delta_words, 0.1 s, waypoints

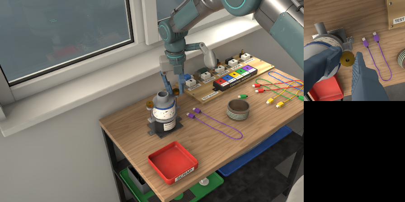R 56 633 875, 6 100 0, 100 -6 4, 25. Camera 783, -5 61 79, 100 8 0

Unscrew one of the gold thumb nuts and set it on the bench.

R right 3 up 1 away 2 ccw 11 open 5
